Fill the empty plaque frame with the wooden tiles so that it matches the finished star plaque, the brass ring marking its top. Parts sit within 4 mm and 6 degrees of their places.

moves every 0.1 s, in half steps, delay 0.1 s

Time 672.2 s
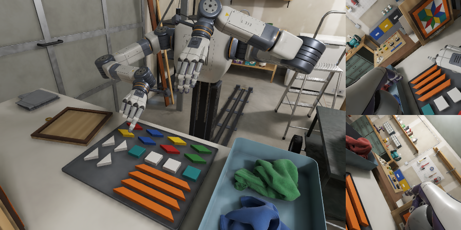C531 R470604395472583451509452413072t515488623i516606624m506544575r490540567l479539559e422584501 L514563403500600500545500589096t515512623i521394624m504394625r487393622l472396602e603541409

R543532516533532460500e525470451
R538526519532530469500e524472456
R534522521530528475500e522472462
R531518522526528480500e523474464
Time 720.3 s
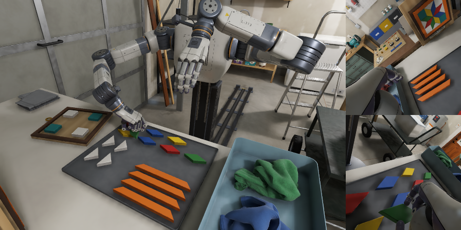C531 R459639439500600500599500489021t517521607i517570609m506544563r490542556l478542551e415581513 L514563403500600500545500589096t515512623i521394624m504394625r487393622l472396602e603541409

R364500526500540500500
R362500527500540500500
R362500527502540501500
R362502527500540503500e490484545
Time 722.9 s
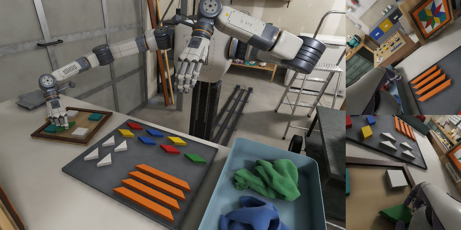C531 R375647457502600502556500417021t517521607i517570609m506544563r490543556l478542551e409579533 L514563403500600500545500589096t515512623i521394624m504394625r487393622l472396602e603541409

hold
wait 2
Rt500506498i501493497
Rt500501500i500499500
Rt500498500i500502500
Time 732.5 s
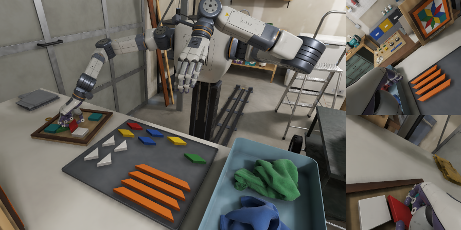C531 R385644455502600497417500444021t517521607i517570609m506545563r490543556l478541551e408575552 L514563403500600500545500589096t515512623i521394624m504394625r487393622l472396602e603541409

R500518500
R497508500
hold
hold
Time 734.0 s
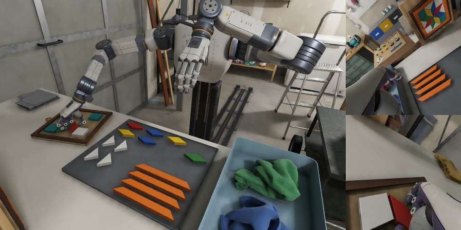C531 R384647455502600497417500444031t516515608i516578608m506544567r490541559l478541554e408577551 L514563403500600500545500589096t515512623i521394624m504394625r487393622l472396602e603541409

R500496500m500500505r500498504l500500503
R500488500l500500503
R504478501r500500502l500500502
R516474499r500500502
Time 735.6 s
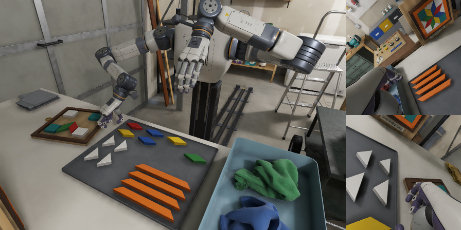C531 R436641451500600499421500438030t516516607i516578608m506543574r490540566l479540559e410585539 L514563403500600500545500589096t515512623i521394624m504394625r487393622l472396602e603541409

R568518494500496500500
R545522497
R524518498
R508508499
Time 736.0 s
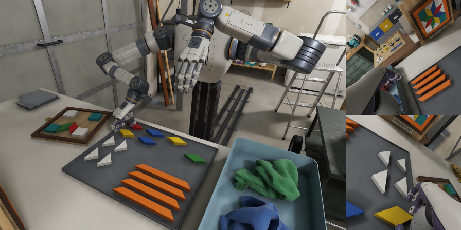C531 R449645450500600499423500436030t516516607i516578608m506543574r490540566l479540559e414590530 L514563403500600500545500589096t515512623i521394624m504394625r487393622l472396602e603541409

hold
R500500500
hold
R500506500502500501500
R500516500
R500522500
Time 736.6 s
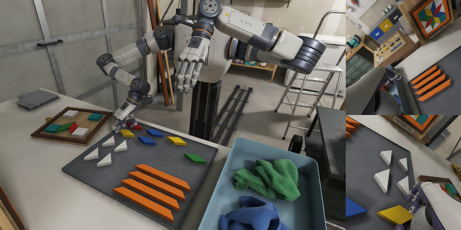C531 R449646450500600500423500436030t516516607i516578608m506543574r490540566l479540559e414591530 L514563403500600500545500589096t515512623i521394624m504394625r487393622l472396602e603541409

R500520500
R500514500
hold
hold
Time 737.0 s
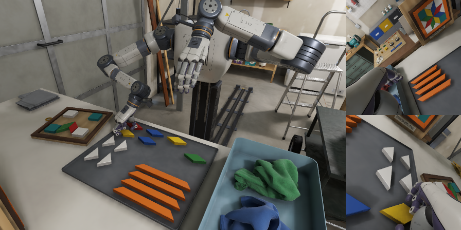C531 R449650450500600500423500436030t516516607i516578608m506543574r490540566l479540559e415593530 L514563403500600500545500589096t515512623i521394624m504394625r487393622l472396602e603541409

hold
Rt501512499i501488500
hold
Ri501488500
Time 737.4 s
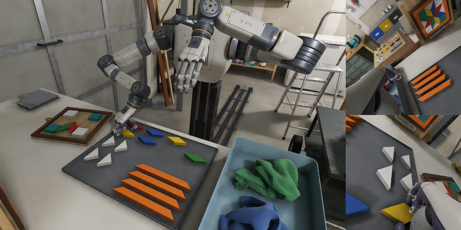C531 R449650450500600500423500436022t516521607i517573608m506543574r490540566l479540559e415593530 L514563403500600500545500589096t515512623i521394624m504394625r487393622l472396602e603541409

Rt500501500i500499499
Rt500501498i501495497m500500499r500500499l500500499
Rt500505497i502491495m500500497r500500497l500500497
Rt500504498i501493497
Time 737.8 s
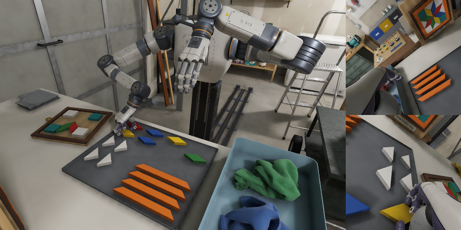C531 R449650450500600500423500436021t516521607i517570607m506543573r490540565l479540559e415593530 L514563403500600500545500589096t515512623i521394624m504394625r487393622l472396602e603541409

Rt500507498i501491498m500500497r500500497
R500496500t500508497i501490497m500500497r500500497l500500498
R500488500m500500497l501501498
R494474501500498500500t501509497i502489496m500500497r500500497l501501498
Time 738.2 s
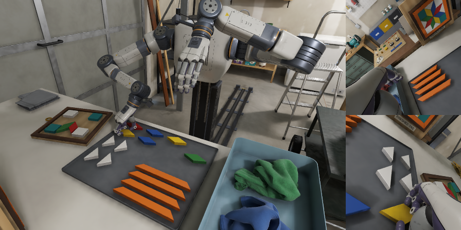C531 R449649450500600500423500436020t517522607i517570608m506543569r490540561l479540556e415593530 L514563403500600500545500589096t515512623i521394624m504394625r487393622l472396602e603541409

R483458502500496500500t501510497m500500497l500501498
R462454506500490500500t500511496i502488495m500500497r500501498l500500498
R439464511500484500500e474448553
R417476516500480500500m500501498r500501498l500501498e474440573
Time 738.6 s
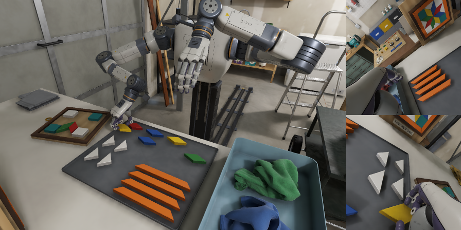C531 R444642451500600501426500432020t517521607i517570608m506543565r490540559l479541553e413589533 L514563403500600500545500589096t515512623i521394624m504394625r487393622l472396602e603541409

R402486518500476500500
R394494519498474499500
R390496518498474499500m500501499r499501499
R391498519498474499500
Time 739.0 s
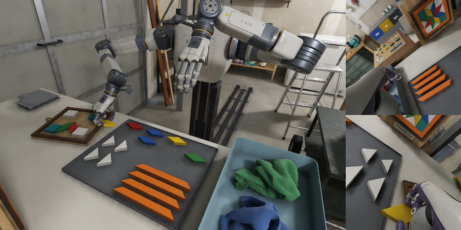C531 R423639455500600501439500420021t517521607i517570608m506544564r490541557l478542551e408577549 L514563403500600500545500589096t515512623i521394624m504394625r487393622l472396602e603541409

R390498518500474500500
R391500519500474500500m500500499r500502499
R391500519500474500500
R390502521499474502500
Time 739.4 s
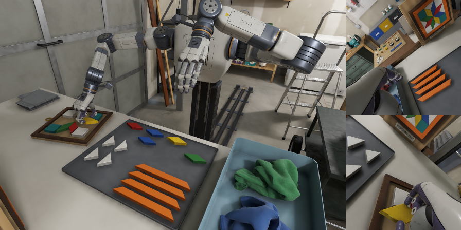C531 R400639459500600501456501410021t517521607i517570608m506545563r490543556l478542551e408569560 L514563403500600500545500589096t515512623i521394624m504394625r487393622l472396602e603541409

R391502519497474500500
R397506519497474500500
R409508516499476502500
R430512512500482503500
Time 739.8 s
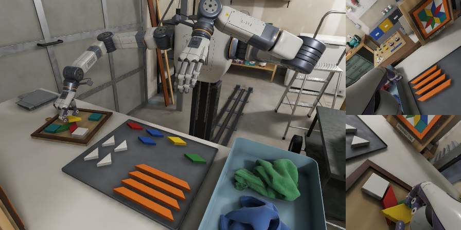C531 R377640463500600500473500404021t517522607i517570608m506545562r490543556l478542551e409568561 L514563403500600500545500589096t515512623i521394624m504394625r487393622l472396602e603541409

R457512507500488500500
R479512504500494500500
R489506504
R496504502e498494496
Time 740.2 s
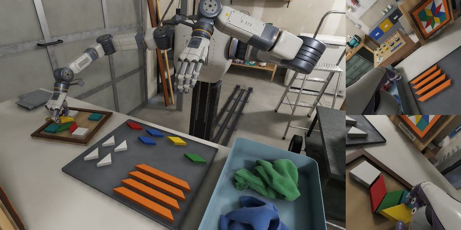C531 R369642465500600500481500402021t517521607i517570608m506545562r490543556l478542551e408571558 L514563403500600500545500589096t515512623i521394624m504394625r487393622l472396602e603541409

hold
hold
R502500501500498500500
hold
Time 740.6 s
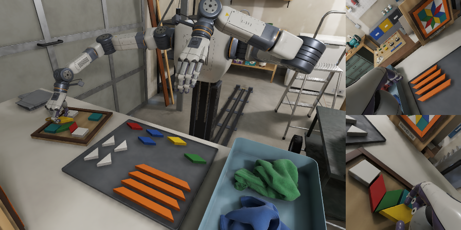C531 R368642465500600500481500402021t517521607i517570608m506545562r490543556l478542551e408570558 L514563403500600500545500589096t515512623i521394624m504394625r487393622l472396602e603541409

R500500500
hold
R502502501501500498500
R505504504501500496500
R505506504499500494500
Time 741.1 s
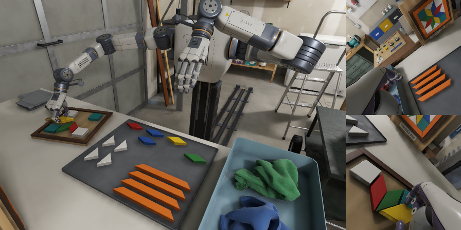C531 R369643465501600500482500402021t517521607i517570608m506545562r490543556l478542551e408570558 L514563403500600500545500589096t515512623i521394624m504394625r487393622l472396602e603541409

R502508501
R500512500
R500518500
R501516498
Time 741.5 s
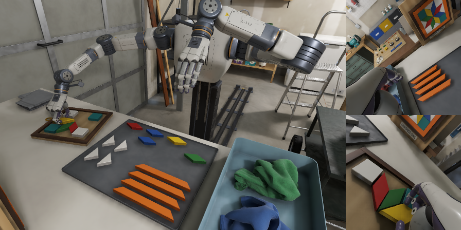C531 R369645466503600500482500402021t517521607i517570608m506545562r490543556l478542551e408571557 L514563403500600500545500589096t515512623i521394624m504394625r487393622l472396602e603541409

R501508498
R501502498
R501502498
hold
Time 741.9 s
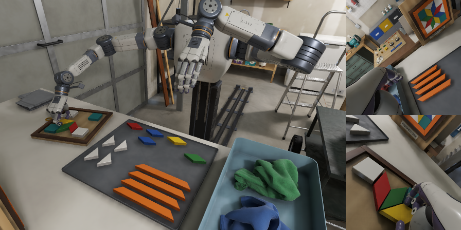C531 R370647465503600500482500402021t517521607i517570608m506545562r490543556l478542551e408572557 L514563403500600500545500589096t515512623i521394624m504394625r487393622l472396602e603541409

hold
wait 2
Rt500506498i501494498
Rt499500500i500499500
Rt500498500i500502500
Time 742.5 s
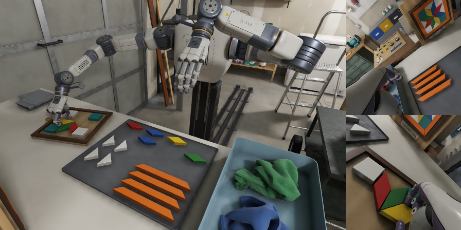C531 R370647465503600500482500402021t517521607i517570608m506545562r490543556l478542551e408572556 L514563403500600500545500589096t515512623i521394624m504394625r487393622l472396602e603541409

Rt498495500i499505500
Rt499493501i499509500m500499503r500499502l500499501
Rt499496500i499507499m500499506r500500504l500500503
Ri500503499r500499504l500499504
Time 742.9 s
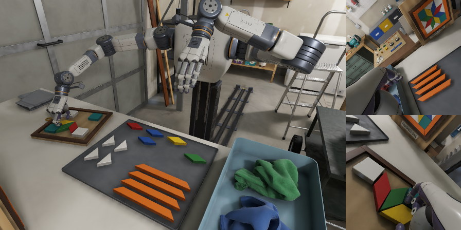C531 R370647465503600500482500402030t515516608i516576608m506544564r490543557l478541552e408572556 L514563403500600500545500589096t515512623i521394624m504394625r487393622l472396602e603541409

Rt501501499m500500506r500497504
R500496500m500500506r500497504l501497504
R500488500r500499504l501498503
R507480498m500500503r500501504l501499503
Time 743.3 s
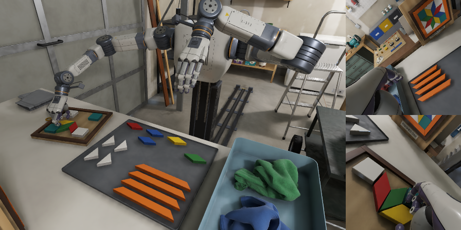C531 R370646465503600500482500402030t516516607i516578607m506544572r490540562l478539557e408572557 L514563403500600500545500589096t515512623i521394624m504394625r487393622l472396602e603541409

R516476495r500500502
R537478488r500500502l500500502
R560484478500498500500l500500501
R582490470
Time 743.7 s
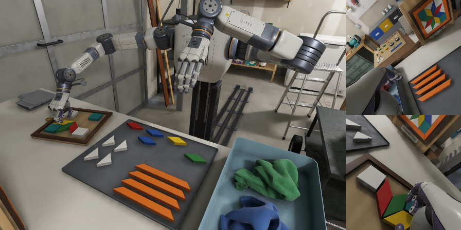C531 R375642463503600500482500402030t516516607i516578607m506544574r490540566l479539559e408570558 L514563403500600500545500589096t515512623i521394624m504394625r487393622l472396602e603541409

R597494466
R608496462500498500500
R611498462
R608500462500498500500
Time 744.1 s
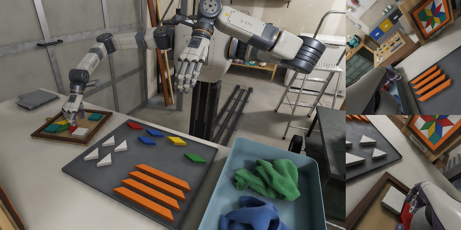C531 R396640456502600500483500401030t516516607i516578607m506544574r490540566l478539560e408569559 L514563403500600500545500589096t515512623i521394624m504394625r487393622l472396602e603541409

R608502462e497512468
R608502462500498500500
R606500461500498500500
R608500462
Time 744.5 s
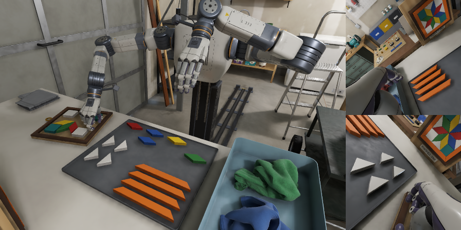C531 R419641448502600500484500401030t516516607i516578607m506544574r490540566l478539560e408572552 L514563403500600500545500589096t515512623i521394624m504394625r487393622l472396602e603541409

R605500463500498500500
R605500463
R608500462500498500500e511528427
R608500462500498500500e517528419
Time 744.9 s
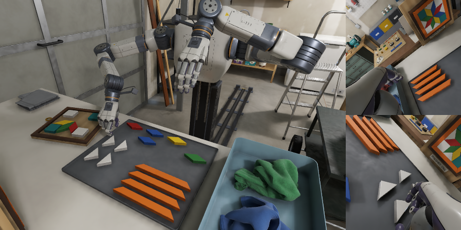C531 R441640439502600500485500401030t516516607i516578607m506544574r490540566l478539560e409579541 L514563403500600500545500589096t515512623i521394624m504394625r487393622l472396602e603541409

R609500461500496500500
R611502462
R607500464502498501500
R607500464
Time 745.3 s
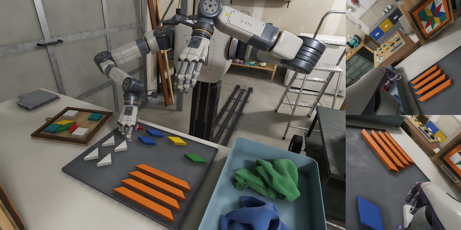C531 R464641431502600500487500401030t516516607i516578607m506544574r490540566l478539560e414586523 L514563403500600500545500589096t515512623i521394624m504394625r487393622l472396602e603541409

R608500462500498500500e552528411
R607500464e556524415
R605500463499498502500e562522417
R608500462e572522417
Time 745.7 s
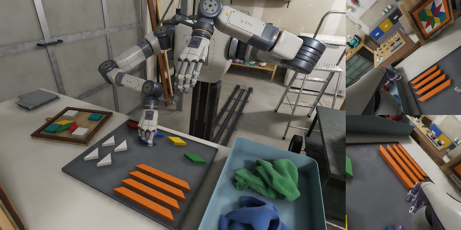C531 R487640423501600500488500401030t516516607i516578607m506544574r490540566l478539560e424593505 L514563403500600500545500589096t515512623i521394624m504394625r487393622l472396602e603541409

R607500464500498500500e576516422
R608500462500498500500
R608504462499498502500
R600510466499498502500
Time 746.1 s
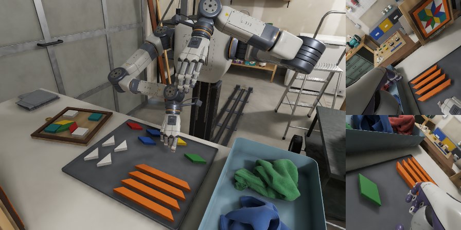C531 R510641415500600500489500401030t516516607i516578607m506544574r490540566l478539560e440597488 L514563403500600500545500589096t515512623i521394624m504394625r487393622l472396602e603541409

R589514470e577506453
R571518477500498500500
R546518483
R525516491
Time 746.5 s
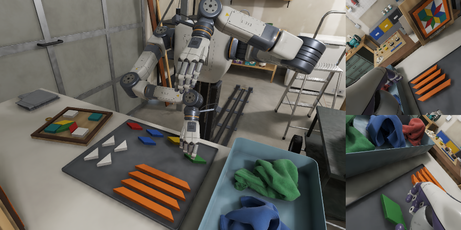C531 R527644409500600501491501400030t516516607i516578607m506544574r490540566l478539560e457599477 L514563403500600500545500589096t515512623i521394624m504394625r487393622l472396602e603541409

R508508496
R503502500
hold
hold
R499510502
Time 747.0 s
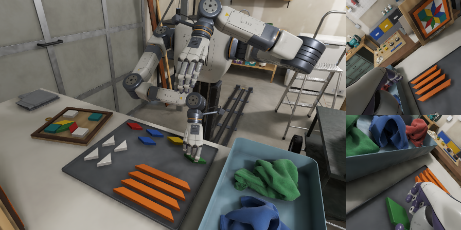C531 R529646408500600500491500400030t516516607i516578607m506544574r490540566l478539560e460600476 L514563403500600500545500589096t515512623i521394624m504394625r487393622l472396602e603541409

R499522502
R497524500
R498516499
R500510500
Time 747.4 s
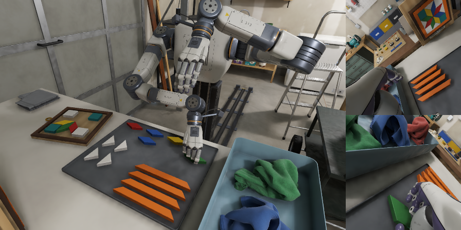C531 R529649408500600500491500400030t516516607i516578607m506544574r490540566l478539560e460601477 L514563403500600500545500589096t515512623i521394624m504394625r487393622l472396602e603541409

hold
hold
hold
Rt501512499i501488500
hold
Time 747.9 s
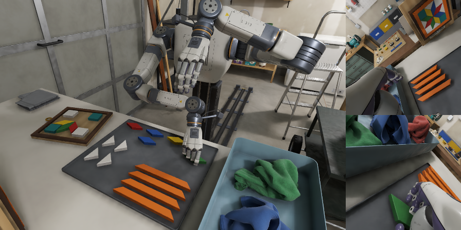C531 R529650408500600500491500400030t516516607i516578607m506544574r490540566l478539560e460602478 L514563403500600500545500589096t515512623i521394624m504394625r487393622l472396602e603541409

Ri501489500
Rt500500499i500498499
Rt500502498i501494497m500500498r500500498l501500498
Rt500506497i502491495m500500497r500500497
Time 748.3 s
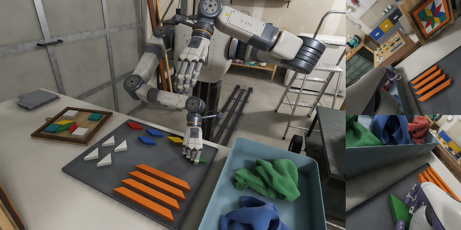C531 R529650408500600500491500400020t517522607i517571609m506544574r490540566l478539560e460602478 L514563403500600500545500589096t515512623i521394624m504394625r487393622l472396602e603541409

R500496500t501509497i502490496m500500497l501500497
R500488500t500510497i502488496m500500497r500500497
R494472501t500511497m500500497r500500497l501500497
R484458505t500511496m500500497
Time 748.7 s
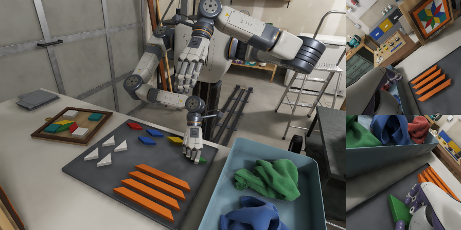C531 R529649408500600500491500400021t517522607i517570608m506544571r490540563l479539557e460601477 L514563403500600500545500589096t515512623i521394624m504394625r487393622l472396602e603541409

R462456513i502488495m500500497r500500497l500500498e459478507
R439464523500502500500m500500497l500500498e441480520
R417476532e425486538
R403486536500502500500m500500497r500501497l500501498e417490552
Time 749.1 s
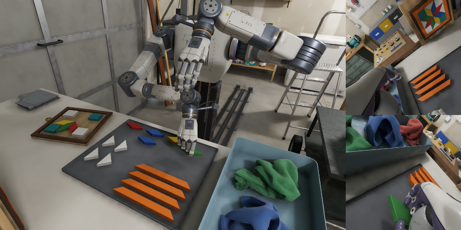C531 R522641411500600500490500400020t517522607i517570608m506544567r490540560l479539554e452598479 L514563403500600500545500589096t515512623i521394624m504394625r487393622l472396602e603541409

R395494537500502500500e417490562
R392498541e416488572
R392500541501502498500m500501498r499501499l500501499e420484577
R394500539e427480580
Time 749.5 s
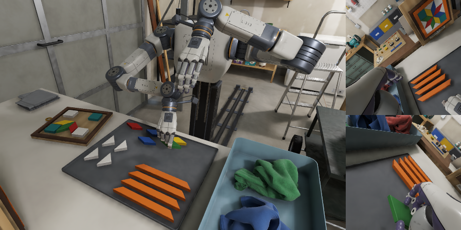C531 R500639419500600500489499401020t517522607i517570608m506544564r490541557l479540552e435596492 L514563403500600500545500589096t515512623i521394624m504394625r487393622l472396602e603541409

R395500540502502501500e433478582
R395500540502502501500r500502499l500501499e441476586
R394500539500502500500e446470589
R394500539500502500500e451464589
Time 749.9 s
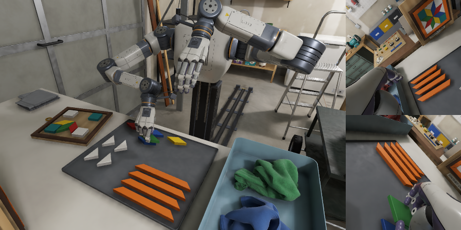C531 R478639428500600500487500401021t517522607i517570608m506545562r490542556l478541551e420591510 L514563403500600500545500589096t515512623i521394624m504394625r487393622l472396602e603541409

R394502542
R392500541500502500500
R395500540
R391500539500504500500
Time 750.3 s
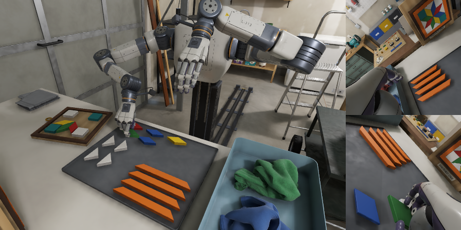C531 R455639437500600500486500401021t517522607i517570608m506545562r490543556l478542551e411584530 L514563403500600500545500589096t515512623i521394624m504394625r487393622l472396602e603541409

R397500539
R394500539
R392500541500502500500
R394500539e496460558
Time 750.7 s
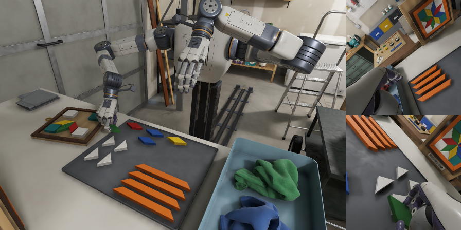C531 R433639445500600500485500401021t517522607i517570608m506545562r490543556l478542551e408576547 L514563403500600500545500589096t515512623i521394624m504394625r487393622l472396602e603541409

R392502541500504500500
R391502539
R399506538
R410508534500502500500
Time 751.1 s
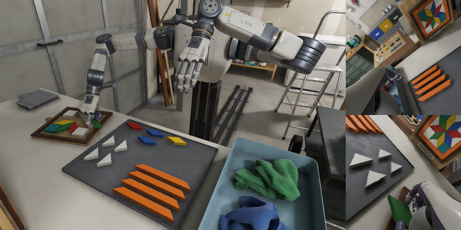C531 R410639454500600500483500402021t517522607i517570608m506545562r490543556l478542551e408569558 L514563403500600500545500589096t515512623i521394624m504394625r487393622l472396602e603541409

R429512526
R457514517
R477510510
R489506504
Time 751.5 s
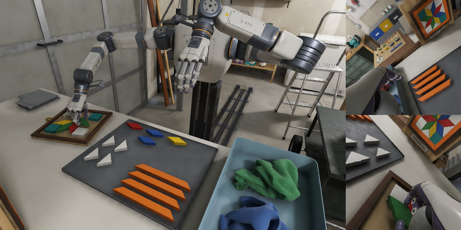C531 R395642460501600500482500402021t517522607i517570608m506545562r490543556l478542551e408568561 L514563403500600500545500589096t515512623i521394624m504394625r487393622l472396602e603541409

hold
hold
R500500500
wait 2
R499502504500502497500
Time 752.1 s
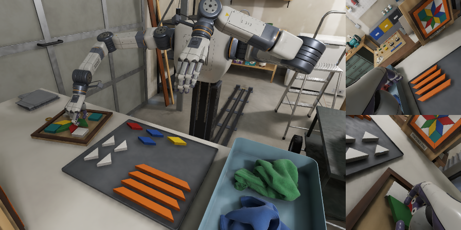C531 R393642460500600500482500402021t517522607i517570608m506545562r490543556l478542551e408568561 L514563403500600500545500589096t515512623i521394624m504394625r487393622l472396602e603541409

R499506507499504494500
R499510504499504494500
R499512502
R500516500
